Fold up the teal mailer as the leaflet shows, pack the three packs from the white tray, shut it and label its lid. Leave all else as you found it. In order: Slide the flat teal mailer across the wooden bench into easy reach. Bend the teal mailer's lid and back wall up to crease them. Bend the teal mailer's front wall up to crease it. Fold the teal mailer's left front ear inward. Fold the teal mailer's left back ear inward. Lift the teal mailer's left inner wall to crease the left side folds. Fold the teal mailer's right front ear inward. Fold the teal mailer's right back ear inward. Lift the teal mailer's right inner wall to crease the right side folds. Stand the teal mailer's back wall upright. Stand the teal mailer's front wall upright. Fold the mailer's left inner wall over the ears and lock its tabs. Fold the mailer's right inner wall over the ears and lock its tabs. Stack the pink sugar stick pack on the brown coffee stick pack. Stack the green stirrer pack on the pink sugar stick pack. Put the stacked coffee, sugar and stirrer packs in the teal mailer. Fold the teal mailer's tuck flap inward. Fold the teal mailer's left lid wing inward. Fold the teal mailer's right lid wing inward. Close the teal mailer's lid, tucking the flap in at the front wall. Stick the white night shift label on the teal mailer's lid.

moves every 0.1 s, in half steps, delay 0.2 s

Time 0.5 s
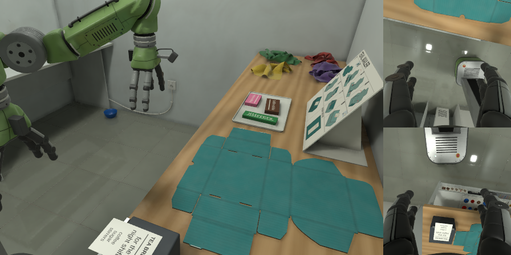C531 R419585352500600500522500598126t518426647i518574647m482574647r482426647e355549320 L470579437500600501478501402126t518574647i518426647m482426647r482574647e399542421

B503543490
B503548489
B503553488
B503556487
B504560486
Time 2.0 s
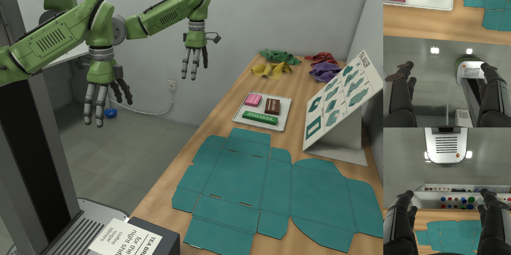C531 R444585423500600500535500594126t518426647i518574647m482574647r482426647e375549396 L506580501500600500465500406126t518574647i518426647m482426647r482574647e432542490

B502540491
B502533493
B501527494
B501519495
B501512497
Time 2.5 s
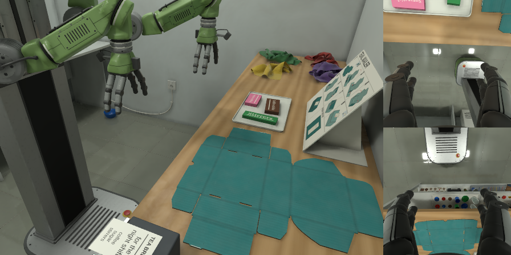C531 R452585440500600500538500592126t518426647i518574647m482574647r482426647e382549417 L517580516500600500462500408126t518574647i518426647m482426647r482574647e443542509

hold
hold
hold
hold
hold
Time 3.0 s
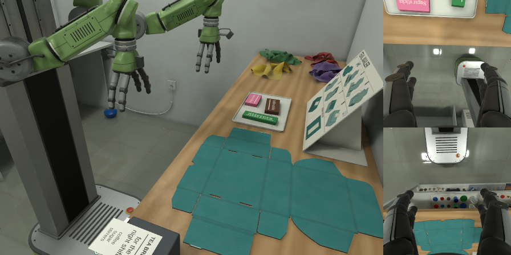C531 R453585443500600500539500592126t518426647i518574647m482574647r482426647e384549422 L519580518500600500461500408126t518574647i518426647m482426647r482574647e446542513

hold
hold
hold
hold
R503500493 L499498493501504498500t500499500i500501500m500501500r500499500
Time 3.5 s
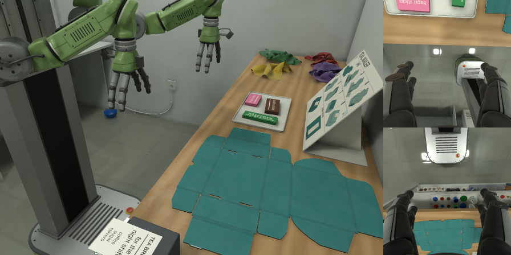C531 R454585443500600500539500592126t518426647i518574647m482574647r482426647e385549422 L519580519500600500461500408126t518574647i518426647m482426647r482574647e446542513

R536502461497500492500t500506500i500494500m500494500r500506500 L512502470509524495500t500494500i500506500m500506500r500494500
R571506427495500482500t500512500i500489500m500489500r500511500 L527506446517548492500t500488500i500512500m500512500r500488500
R593506409495498478500t500511500i500489500m500489500r500511500e547538498 L536508433519560491500t500489500i500512500m500512500r500488500e513516482
R595508405495498478500t500509499i500489499m500489499r500511499 L535508430518560489500t500491500i500511500m500511500r500489500
R593506404493500477500t500506500i500489500m500489500r500511500e549524490 L532508431518560489500t500494500i500511500m500511500r500489500e503512484
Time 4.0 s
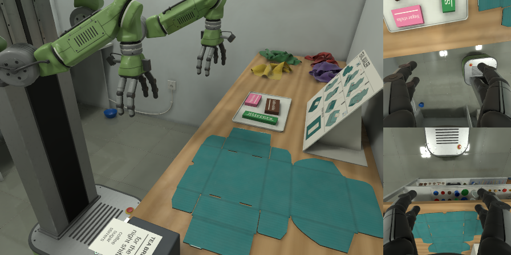C531 R466586431509600498538499592111t518437647i518564647m482564647r482436647e391555422 L524581510506599509437510423110t518563647i518437647m482437647r482563647e448545509

R592506406491500476500t500505500i500489500m500489500r500511500 L532506431520562490500t500495500i500511500m500511500r500489500
R592504406491498476500t500505500i500488500m500488500r500512500 L531504433520562490500t500495500i500511500m500511500r500489500
R594506407493498477500t500507500i500489500m500489500r500511500 L533508434518560489500t500493500i500510500m500510500r500490500
R594506407493500477500t500508500i500496500m500496500r500504500 L533508434518560489500t500492500i500504500m500504500r500496500
R594508407491500476500t500509500i500496500m500496500r500504500 L533508434518562489500t500491500i500504500m500504500r500496500
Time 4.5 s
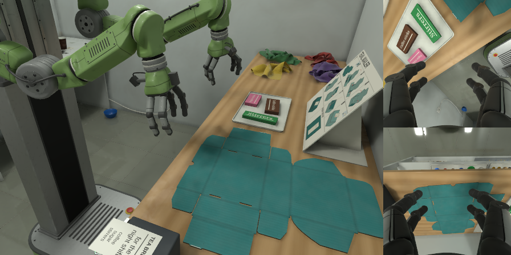C531 R490588409525597493537497593087t518445647i518549647m482549647r482451647e403560419 L533583494520596518410526465087t518555647i518451647m482451647r482549647e450549503

R595506405491500476500t500505500i500499500m500499500r500501500 L533508434518562489500t500495500i500501500m500501500r500499500
R592506406493500477500t500504500i500486499m500486499r500514499 L532508436518560489500t500496500i500514499m500514499r500486499
R592504406494498475500t500499500i500499500m500499500r500501500 L532508436518562489500t500501500i500502500m500502500r500498500
R592506406492498474500t500501500i500499500m500499500r500501500 L532508436518562489500t500497500
R591506410491500476500t500503500i500505500m500505500r500495500 L532508436520562490500i500495500m500495500r500505500
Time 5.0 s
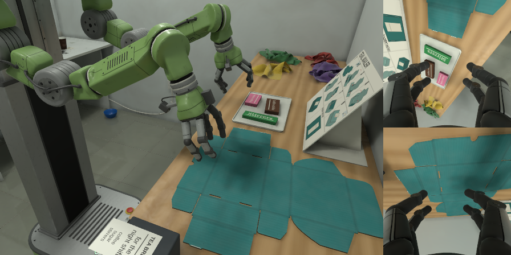C531 R515590384542590489536494593068t518455647i518539647m482539647r482461647e417561411 L543586476540590518409535522068t518545647i518461647m482461647r482539647e452555496

R585506416492500479500t500503500 L532508436520562490500
R574504426494500480500 L534508436518562489500
R562504438495500482500 L534508436518562489500
R549502452495500487500 L533508438518562489500
R537500464496500489500 L533506438518562489500
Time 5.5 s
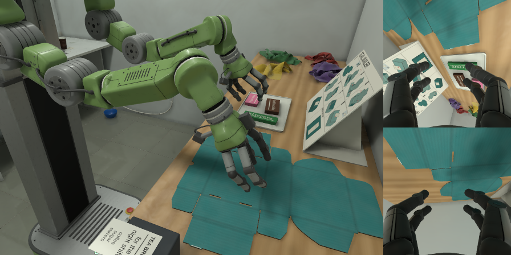C531 R538592362558580485534493594070t518457647i518542646m482542646r482458646e430556401 L553588459555583507440533573069t518543647i518457647m482457647r482543647e454558491

R518498480 L535508439518560489500
R504498495 L535508439518560489500
R499498502 L534508441518560491500
L531506444516556490500
L526504453515548492500
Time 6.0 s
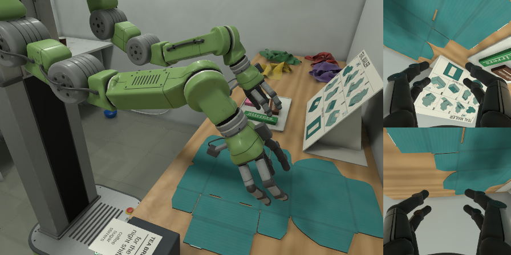C531 R545592356562577484534493594070t518457647i518542646m482542646r482458646e435552397 L564591440561578487496519598069t518543647i518457647m482457647r482543647e460557486

L523504460512542493500
L519502469509534495500
L513502477506526496500
L508500488504514497500
hold
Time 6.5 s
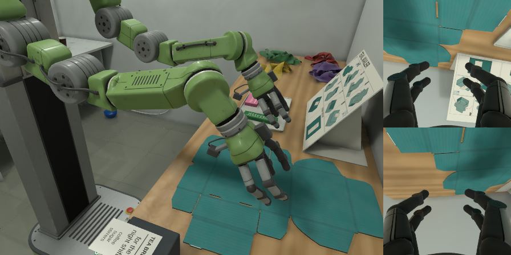C531 R545592356562577484534493594070t518457647i518542646m482542646r482458646e435552397 L570592429559576475530508595069t518543647i518457647m482457647r482543647e465554484

hold
hold
hold
L497498501
R496496503 L495496502
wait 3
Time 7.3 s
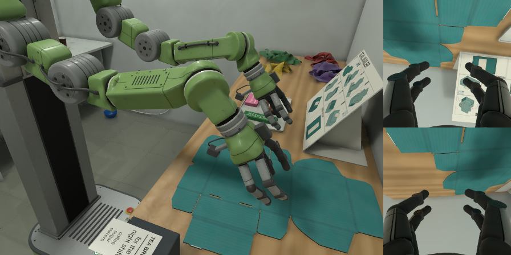C531 R545592356562577484534493594070t518457647i518542646m482542646r482458646e435552397 L571592428559576473533507594069t518543647i518457647m482457647r482543647e467554483

R499500502 L499500502
R499510502e503508499 L499508502e505506498
R497524501e503526499 L497524501e505524498
R497540501e503540499 L497540501e504540497
R497548501e503544499 L497550501e503546499
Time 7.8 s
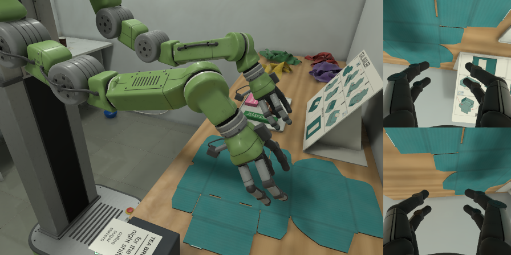C531 R545594356562577484534493594070t518457647i518542646m482542646r482458646e435553397 L571593428559576473533507594069t518543647i518457647m482457647r482543647e467554483

R499550502e503544499 L499550502e503544499
R499544502e503542499 L497546501e504542500
R497532501e503540499 L497532501e505540498
R497514501 L497516501e505524498
hold
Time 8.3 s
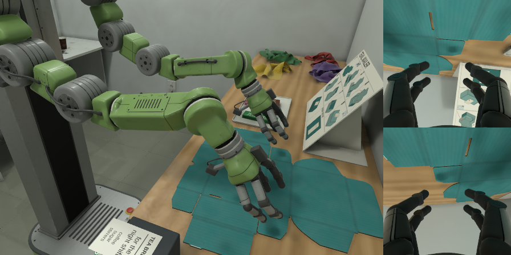C531 R545607356562577484534493594070t518457647i518542646m482542646r482458646e435565397 L571606428559576474533507594069t518543647i518457647m482457647r482543647e466566483

hold
hold
hold
R500522500 L505522504500502500500
R502544501498502499500 L509542509
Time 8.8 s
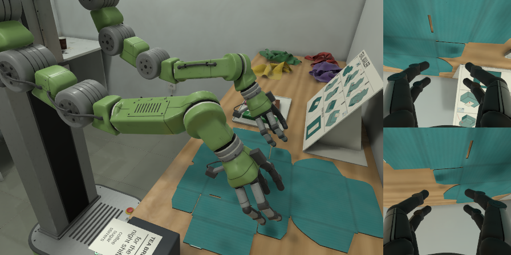C531 R545608356562577484534493594070t518457647i518542646m482542646r482458646e435568397 L570607428559576473533507594069t518543647i518457647m482457647r482543647e467569483

R502552501 L508550511
R501544503 L505544509500502500500
R494534504 L499536506
R490524507 L492526503
R487514509 L486516502
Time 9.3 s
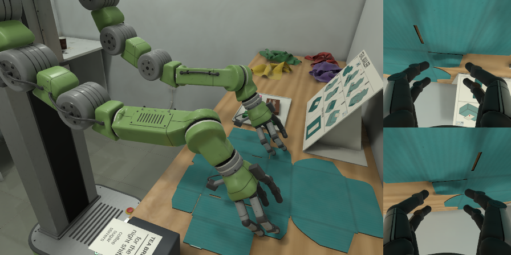C531 R546618356562577483534493594070t518457647i518542646m482542646r482458646e435569397 L573618430558577473535507594069t518543647i518457647m482457647r482543647e468571484

R486506511 L482506500500500500500
R481502513 L475504506
R472502513 L471504511
R465502514 L465504514
R459502516 L459504516t501500499
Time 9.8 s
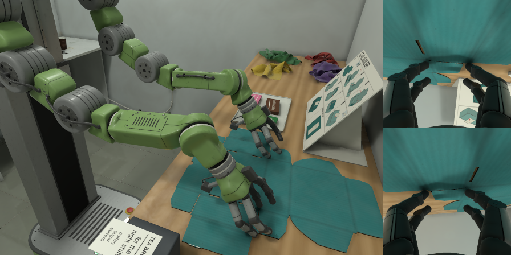C531 R541621359562576482534494594070t518457647i518542646m482542646r482458646e430574399 L568620431559576473535507593069t518543647i518457647m482457647r482543647e463574486

R453502520502502501500 L456504519
R450502521 L452502522499502502500
R447502524500502500500 L450502523t501501500
R446502526 L449502525
R445502527t501500500 L446502526
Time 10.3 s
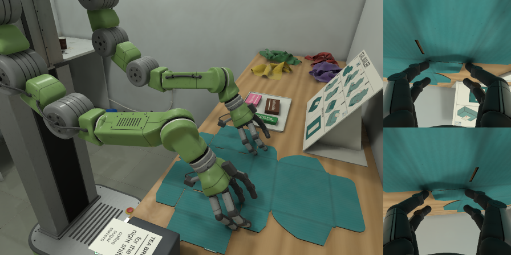C531 R530621364562576482535494593069t518457647i518542646m482542646r482458646e419581404 L557620436558576472536507593069t518542646i518457647m482457647r482543647e453580491

R445502527 L445502527
R446502530502502501500 L447504528t500501501
R446504530 L449504529500502500500
R449504529 L451504530
R452504528 L453504529
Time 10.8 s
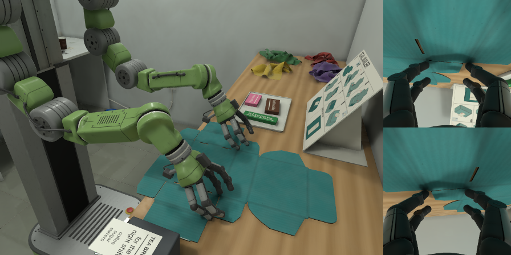C531 R516621371562576481536494593069t518457647i518542646m482542646r482458646e406587410 L544620442558576472537507593069t518543647i518457647m482457647r482543647e441585498

R456504528 L457504526t501502500
R460504525 L462504524
R465504523502502501500 L466504521
R474502519 L473502520499502502500
R488494507 L490494513500502504500
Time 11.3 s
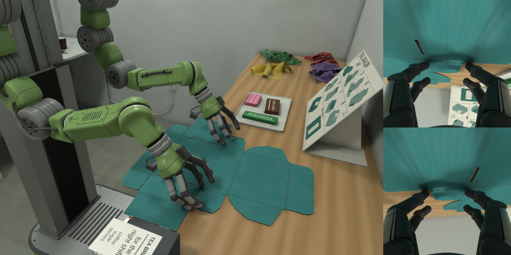C531 R506621377562576481536494593069t518458647i518542646m482542646r482458646e397589414 L535620448558576472537506593069t518543647i518457647m482457647r482543647e433587503

R501484494503500504500 L507484508502500505500
R502478492506500511500 L508476506506500511500
R492476494506500520500 L498476510511500518500t500499500
R483474499507498528500 L488474512514500526500t499499500
R478470499509498533500 L486470516517500530500
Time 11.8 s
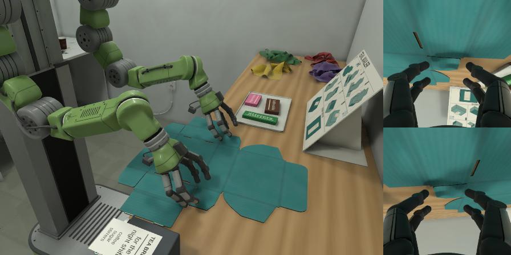C531 R504618377557580483537493593069t519457647i518542646m482543646r482458646e397588414 L533617451553580473537506593071t519544647i518457647m482457647r482543647e433586503

R477468498510498536500 L485468517519502531500
R478470496508500535500 L485470517519502531500
R479474497507500532500 L488474516515500529500
R483476499508498530500 L489476515514500526500
R486480498506498525500 L490480513512502521500
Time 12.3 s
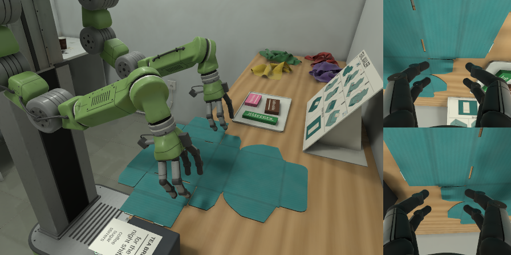C531 R498611377532594489538498593069t519457647i518543646m482543646r482458646e409580409 L529611455530594486537502593070t518543647i518457647m482457647r482543647e444577498

R487484499505500518500 L491484509510502516500
R491490500502500510500 L495490506505500509500
hold
hold
hold
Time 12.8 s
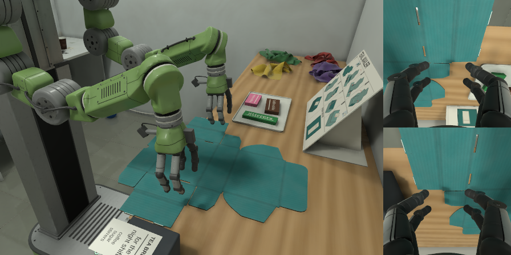C531 R495608376516598493537500593069t519457647i518543646m482543646r482458646e416572406 L528607458516598493537500593070t518543647i518457647m482457647r482543647e451569495

R491500542503500504500 L507496503483492508500
R484502585505500509500 L515494505465486514500
R482502609504500511500 L521492508455482516500
R481500611504500511500 L523492508452482517500
R480502608504500511500 L521492508452480517500
R481504606506500511500 L519492507453480516500
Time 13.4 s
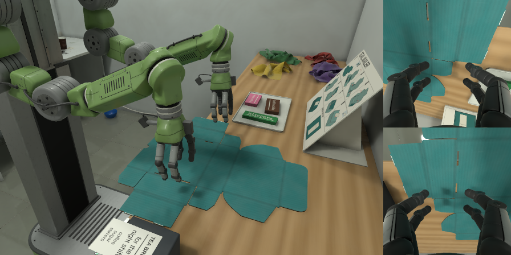C531 R492608390512599495537500593069t519457647i518543646m482543646r482457646e414571411 L530606458510596475529521593070t518543647i518457647m482457647r482543647e454568498

R480504603506500511500e495490529 L520494505453482516500
R481508597507500510500e501496527 L520494505455482516500
R487530576506500507500e502498514 L521496503454482514500e514516526
R491552549504500506500e498496508 L522500499453484511500e511522523
R493560523 L533506491453488502500
